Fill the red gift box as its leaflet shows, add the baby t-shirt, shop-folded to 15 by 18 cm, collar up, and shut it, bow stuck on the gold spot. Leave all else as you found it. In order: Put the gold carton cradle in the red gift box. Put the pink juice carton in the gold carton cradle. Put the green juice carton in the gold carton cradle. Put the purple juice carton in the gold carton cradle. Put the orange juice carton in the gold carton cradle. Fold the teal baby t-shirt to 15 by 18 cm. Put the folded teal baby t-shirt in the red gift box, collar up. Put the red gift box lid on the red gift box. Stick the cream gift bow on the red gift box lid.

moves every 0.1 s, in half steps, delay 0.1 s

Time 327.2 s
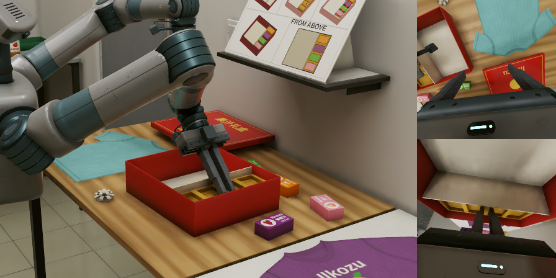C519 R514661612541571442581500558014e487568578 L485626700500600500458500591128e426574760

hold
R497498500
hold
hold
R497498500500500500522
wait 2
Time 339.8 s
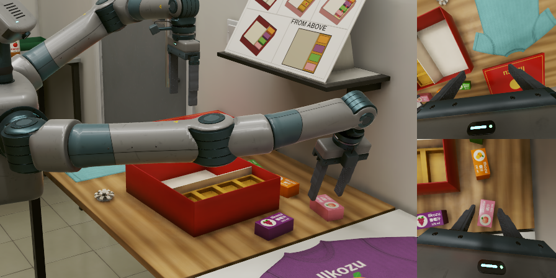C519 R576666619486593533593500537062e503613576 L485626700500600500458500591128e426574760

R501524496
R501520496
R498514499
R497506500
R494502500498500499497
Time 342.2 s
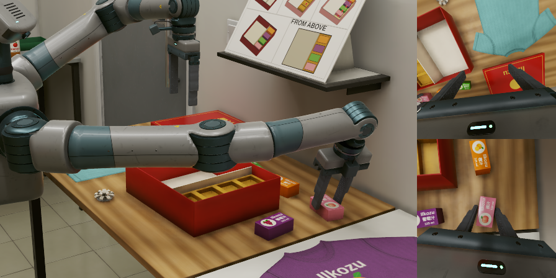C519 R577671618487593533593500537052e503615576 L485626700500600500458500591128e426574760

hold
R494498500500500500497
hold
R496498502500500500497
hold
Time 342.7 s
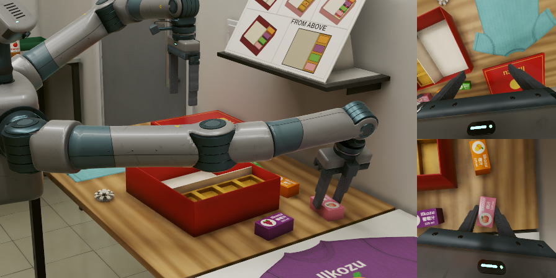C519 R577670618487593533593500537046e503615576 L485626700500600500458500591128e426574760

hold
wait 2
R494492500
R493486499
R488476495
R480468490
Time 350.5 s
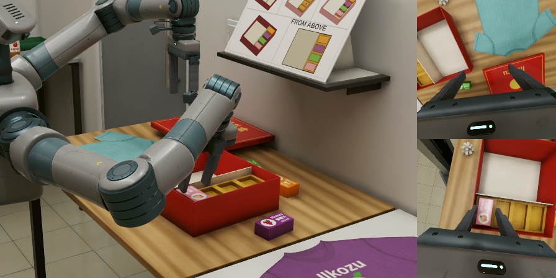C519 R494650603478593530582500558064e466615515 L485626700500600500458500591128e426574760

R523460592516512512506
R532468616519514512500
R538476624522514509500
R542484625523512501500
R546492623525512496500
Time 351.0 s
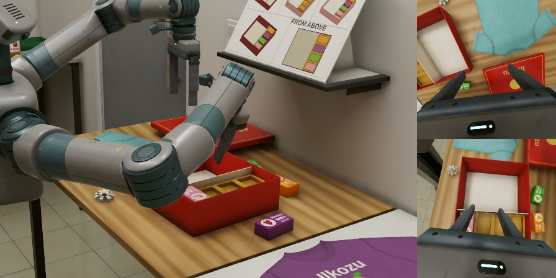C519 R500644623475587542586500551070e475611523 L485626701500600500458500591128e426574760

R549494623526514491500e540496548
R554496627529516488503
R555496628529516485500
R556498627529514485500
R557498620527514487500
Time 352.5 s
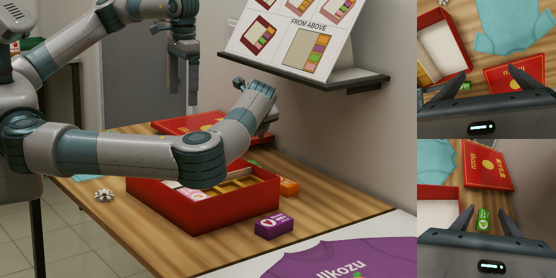C519 R531650678495568573593475529073e495615553 L485626700500600500458500591128e426574760

R515562510490500515500
R509556508491500513500
R503544503491500511500
R499526502
hold
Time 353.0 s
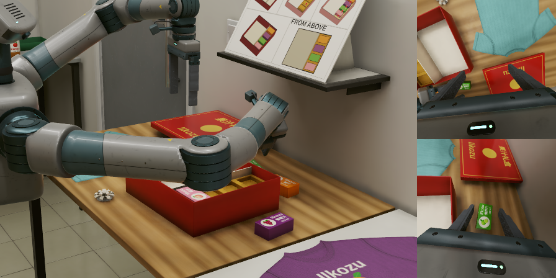C519 R534662680488572568594487530073e499619560 L485626700500600500458500591128e426574760

R497502500499500502500
R497498500e503496508
Re503496508
hold
hold
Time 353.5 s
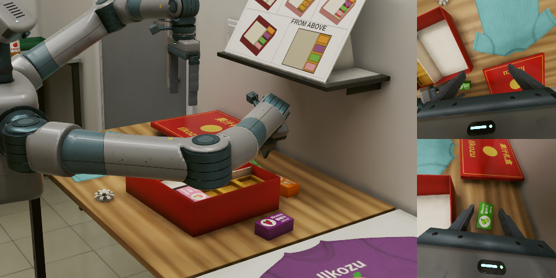C519 R534663680487573567595488530073e499619561 L485626700500600500458500591128e426573760

R499502502499500502497
R499508502497500503500
R499516502495500506500
R500522503493500508497
R500524503492500509500
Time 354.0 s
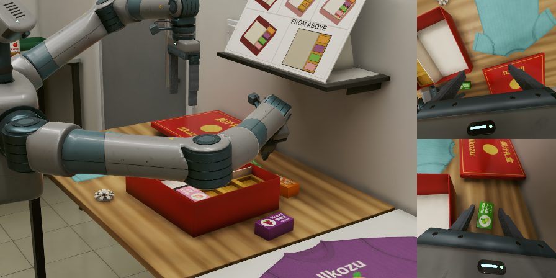C519 R534665680485574566595492531067e500620563 L485626700500600500458500591128e426574760

R500524503492500512497
R499520502494500510500
R499516502495500506497
R498508499497500503500
R497502500499500502497
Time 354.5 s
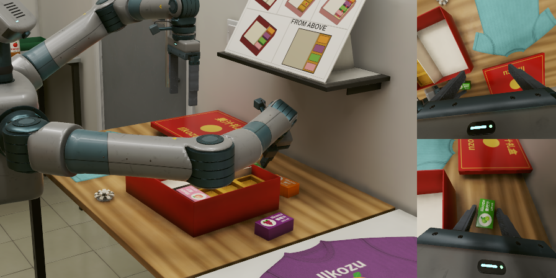C519 R534670680480576562595499531061e501621566 L485626700500600500458500591128e426573760

hold
hold
R499498502
R499498502500500500497
R497498500500500500496
R497498500500500500497
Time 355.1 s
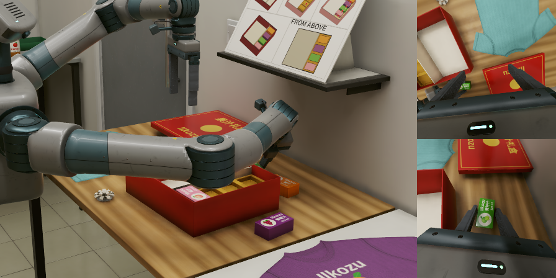C519 R535670680480576562595500531054e501621567 L485626700500600500458500591128e426573760

hold
R497498500498500499497
hold
R496498502500500500497
hold
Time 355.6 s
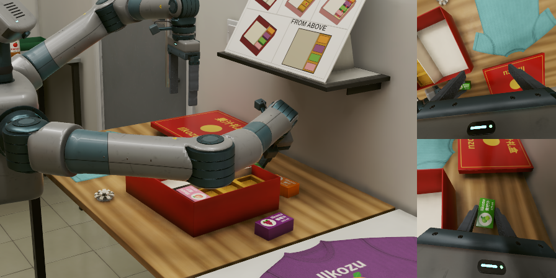C519 R535670680480576562595500531047e501621567 L485626700500600500458500591128e426573760

R499498502500500500497
hold
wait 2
R497494500
R497490500
R496480502503500497500
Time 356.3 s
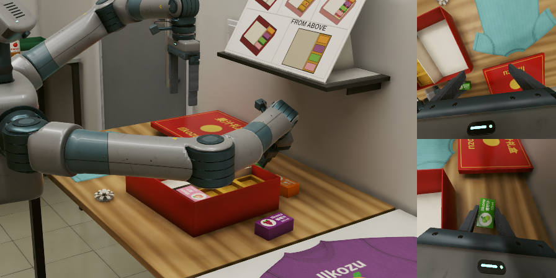C519 R535670680480576562595500531046e501621567 L485626700500600500458500591128e426574760

R496468502504500493500
R494452500509500484500
R493436496514500478500
R488426492517500475500e481476452
R482420490515500476500
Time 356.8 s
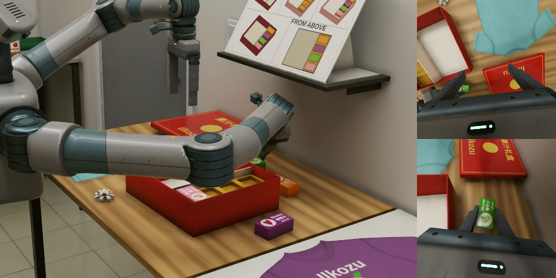C519 R534662680487574566595489531046e499618560 L485626700500600500458500591128e426574760

R478416483513500479500
R472414478513500482500
R465424470509500487500
R462438461508498491500
R458456445501494496500
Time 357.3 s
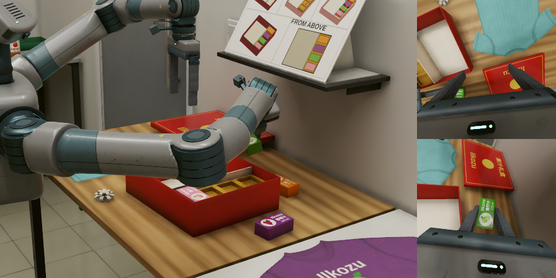C519 R530647676497569573592474529046e494613551 L485626700500600500458500591128e426574760

R456470426499492502500
R454480404493490508500
R453488387491488511500
R452490378487486512500e459500440
R454494377485482514500e459502443
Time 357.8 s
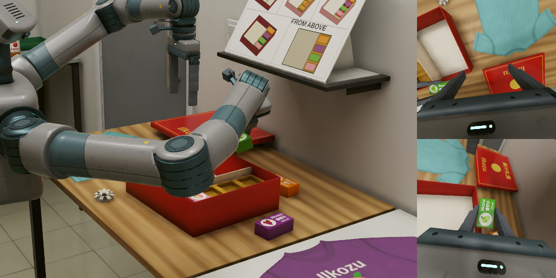C519 R520640656491570571591476535046e485613535 L485626700500600500458500591128e426574760

R454498374485478517500e463502451
R455502373484474518500
R456506371483472520500
R459508377483472520500
R465512392487478515500
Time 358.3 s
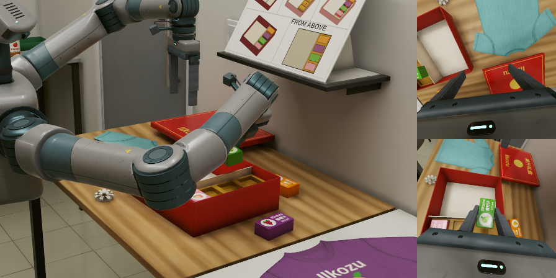C519 R512640632474575561586490549046e478614527 L485626700500600500458500591128e426574760

R470514413491486511500
R475520435495492506500
R480524453
R485526471
R492528485
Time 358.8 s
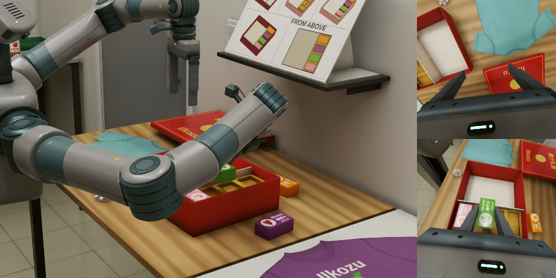C519 R506645612462576553581499559046e472617519 L485626700500600500458500591128e426574760

R495528496
R497528500
R497522500
R497518500
R497510500
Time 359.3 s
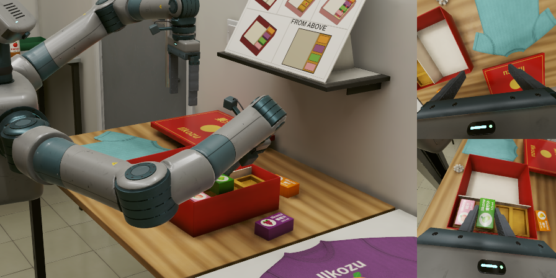C519 R505651611462576553581500559046e471619518 L485626700500600500458500591128e426574760

hold
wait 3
R496498502
R496500502
R496504502
R496508502
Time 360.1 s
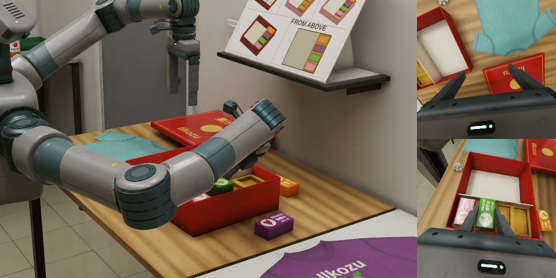C519 R505653611462576553581500559046e471619518 L485626700500600500458500591128e426574760

R496510502
R497514500
R497518500
R497518500
R497516500
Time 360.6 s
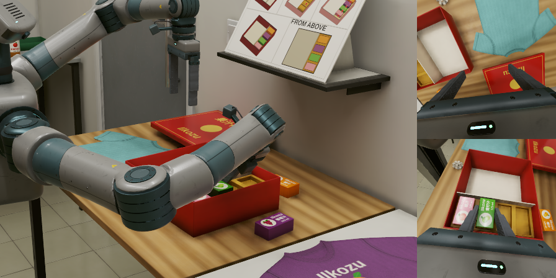C519 R505656611462576553581500559046e470620518 L485626700500600500458500591128e426574760

hold
hold
hold
R499500502500500500507
R499498502
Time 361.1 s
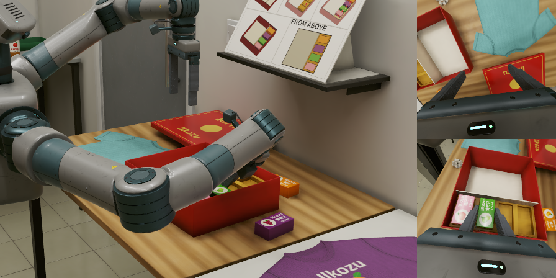C519 R505658611462576553581500559048e470621518 L485626700500600500458500591128e426574760

hold
hold
hold
hold
R496488502
R496478502
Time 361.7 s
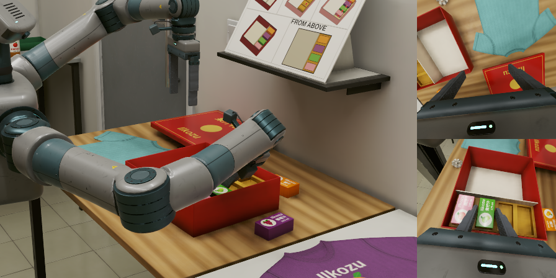C519 R505658611462576553581500559053e470621518 L485626700500600500458500591128e426574760

R496466502e503484505
R497460500
R497458500
R497462500498502499500
R500470500498504499500
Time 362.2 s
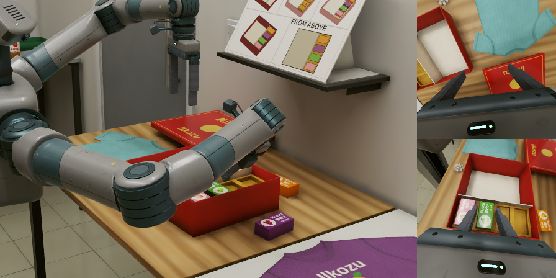C519 R505651611462576553581500559053e471618518 L485626700500600500458500591128e426574760

R504476498498506499504
R510480495496512499500
R515482492493520496500
R521484489490528496500
R526486486488532495504
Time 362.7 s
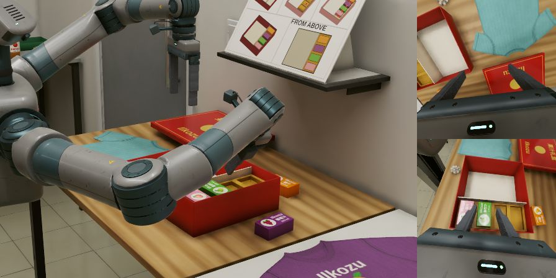C519 R508646610469579554587501549057e469617517 L485626700500600500458500591128e426574760

R531486482487536494500
R534488479487540494500
R537490479486544495500
R537490479486544495503
R537492479486544495500
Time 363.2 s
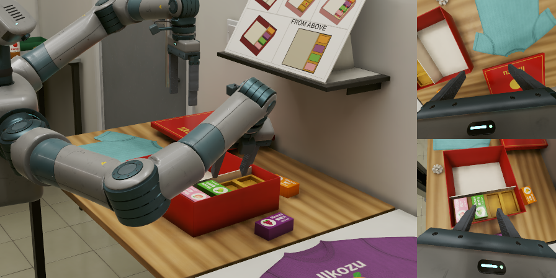C519 R516644605488585552598501521064e467616515 L485626700500600500458500591128e426574760

R537494479486542495500
R534496479487540497500
R533496481489538498500
R533498481489536498500
R534500482490536499503
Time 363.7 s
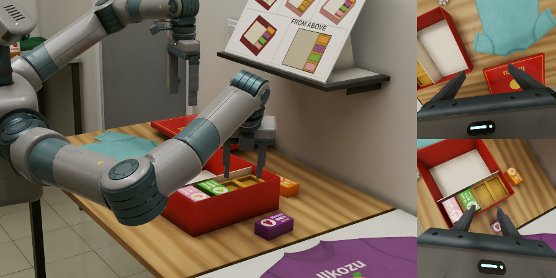C519 R523644601503589545600500494064e466615514 L485626700500600500458500591128e426574760

R536502484489536501500
R537502485490538502500
R537504485490540502500e512488511
R539504483490540502500e514486512
R536506484489540504500e515488513
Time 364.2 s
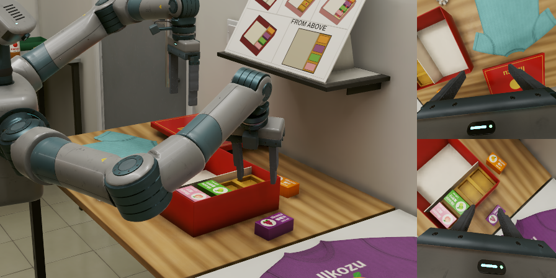C519 R531645598513592536594500467067e468614516 L485626700500600500458500591128e426574760

R536508484490538505503e518488519
R533510487490538505500
R530510487492536503500
R523510489492532503500
R519512487492528503500
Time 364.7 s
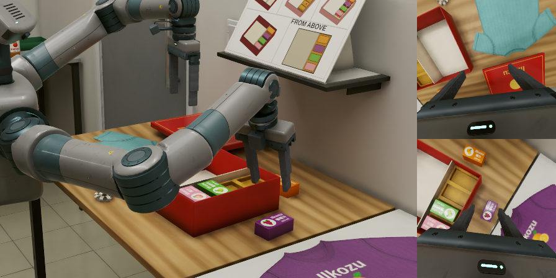C519 R539647594518595525581500442070e471611519 L485626700500600500458500591128e426574760

R514514491495524503500
R507518492495520503500
R502528494496518502500
R498538496496516502500
R498548496497514503500
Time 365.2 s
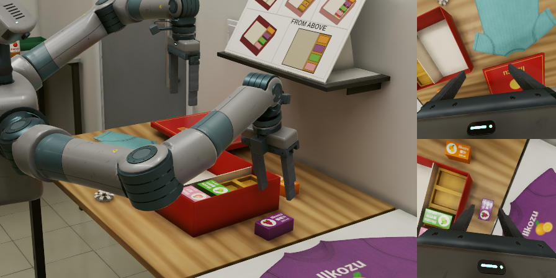C519 R542653592519596518569499428070e473612521 L485626700500600500458500591128e426574760

R500554497497512503500
R498550499499508502500
R497540500499506502500
R497522500
hold
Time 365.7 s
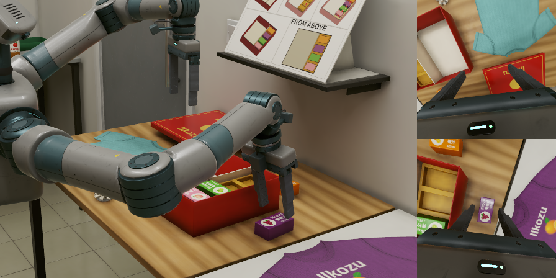C519 R542663592519597515565500424070e473614520 L485626700500600500458500591128e426574760

hold
hold
R497502500500500500497
R497508500
R496518502
R496524502500500500497
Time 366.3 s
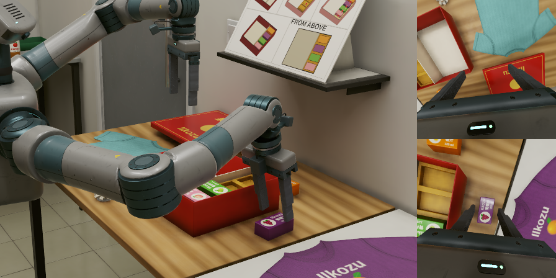C519 R542664592519597515565500424067e472615520 L485626700500600500458500591128e426574760

R496526502
R497526500501500498497
R497522500
R497516500500500500497
R497508500
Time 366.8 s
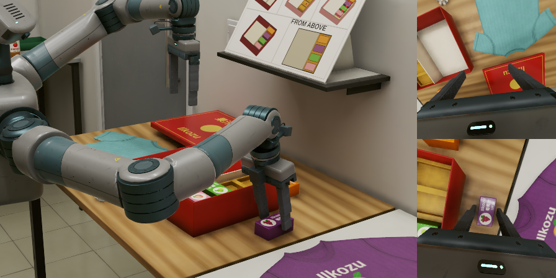C519 R542671592519597516565500424058e472617519 L485626700500600500458500591128e426574760

hold
hold
hold
R496496502500500500497
R496496502500500500496
R497498500500500500497
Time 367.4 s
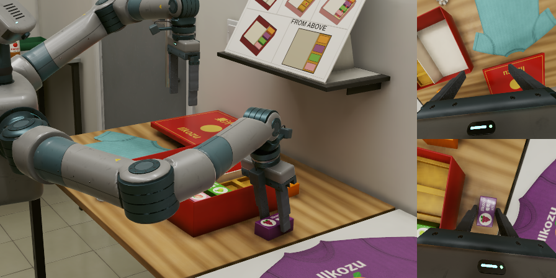C519 R542671592518597515565500424055e472617519 L485626700500600500458500591128e426574760

R497498500
R497498500500500500497
hold
R499496502501500498497
hold
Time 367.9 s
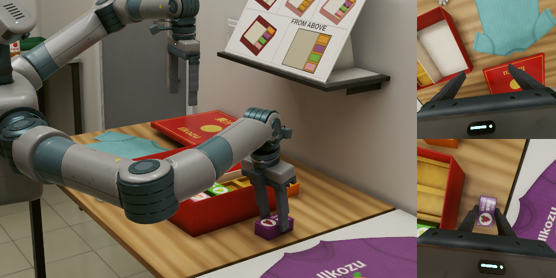C519 R542671592518597516565500424047e472617519 L485626700500600500458500591128e426574760

R499496502498500499497
hold
hold
R497498500500500500500
hold
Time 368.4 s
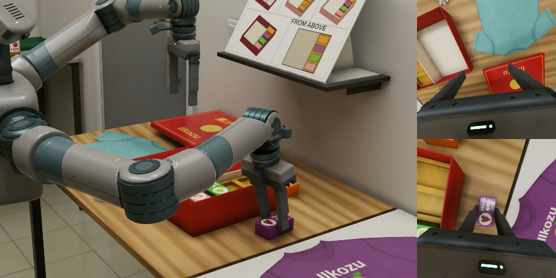C519 R542671592519597515565499424046e472617520 L485626700500600500458500591128e426574760

hold
R497496500
R497492500
R497484500
R496472502
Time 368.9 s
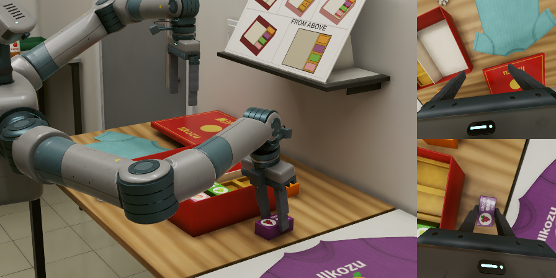C519 R542671591519597516565500424046e472617519 L485626700500600500458500591128e426574760

R496454502500496500500
R496436505500492500500e506478508
R496420505500488500500e509470514
R495410506500486500500
R493410505500484500500
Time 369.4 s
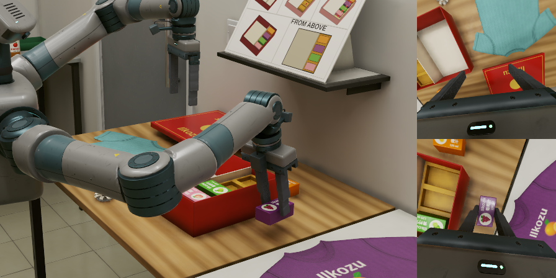C519 R542660592518597516568500427046e472614520 L485626700500600500458500591128e426574760

R493420505500480500500
R492440506500480500500
R492460509498478499500
R488474514498474499500
R484480518500470500500
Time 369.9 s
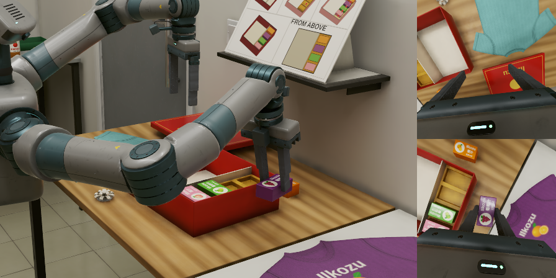C519 R541646593515597519578500438046e474609523 L485626700500600500458500591128e426574760

R480484523500468500500
R478486526500466500500
R476486530500462500500
R474488533500460500500
R471490536500460500500
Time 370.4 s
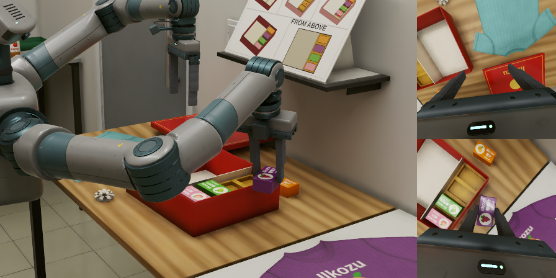C519 R537644598510597522591500460046e476608525 L485626700500600500458500591128e426574760

R470492535500460500500
R471492533500460500500
R472494532500460500500e512490516
R474494530500462500500
R475496529500462500500
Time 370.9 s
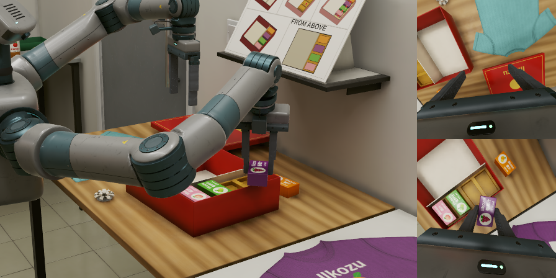C519 R531643605503597524599500489046e478608528 L485626700500600500458500591128e426574760

R475498529500460500500
R474500530500456500500
R472500532500454500500
R471498530500454500500
R472500529500454500500
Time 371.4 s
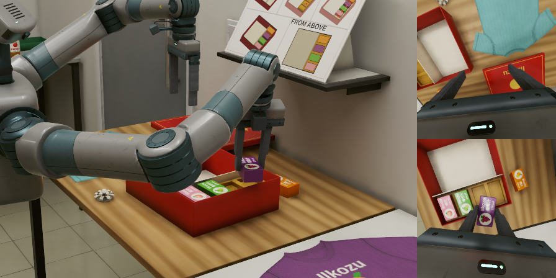C519 R526643612495597523597500524046e482607532 L485626700500600500458500591128e426574760

R473502527500454500500
R476502527500458500500
R478502526500462500500
R479504521500468500500
R481506518500474500500
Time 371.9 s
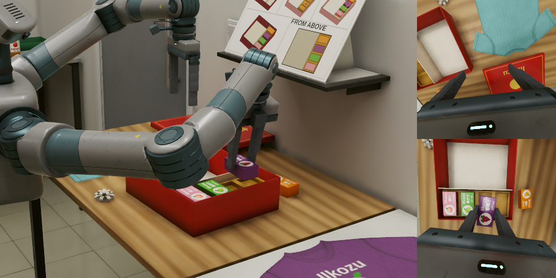C519 R521644617488597521587500550046e484607536 L485626700500600500458500591128e426574760

R485506514500484500500
R491508511e503498505
R492512509500496500500
R493518505
R493526505
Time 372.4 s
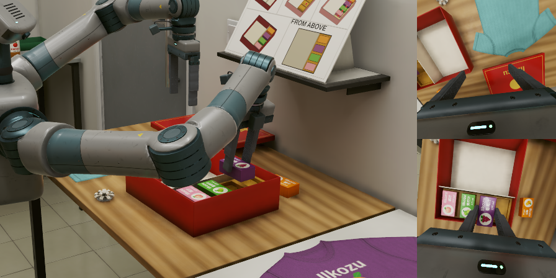C519 R519647620486597519581500558046e486607538 L485626700500600500458500591128e426574760

R495532503
R497528503
R497522500
R497512500
R497504500501500498500
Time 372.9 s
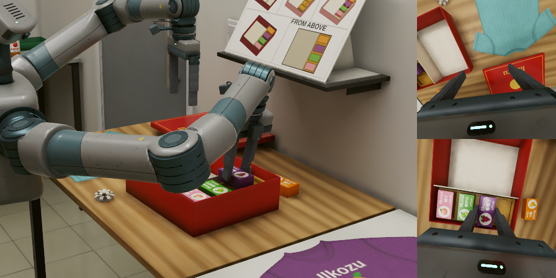C519 R519653620486597519581500559046e486609537 L485626700500600500458500591128e426574760

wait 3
R496496502
R496498502
R496500502
R497502500
R497506500
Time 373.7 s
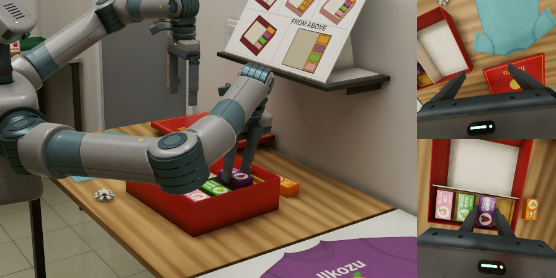C519 R519654620487597520581499559046e485610536 L485626700500600500458500591128e426574760

R497510500
R496514502
R496518502
R496516502
R497514500
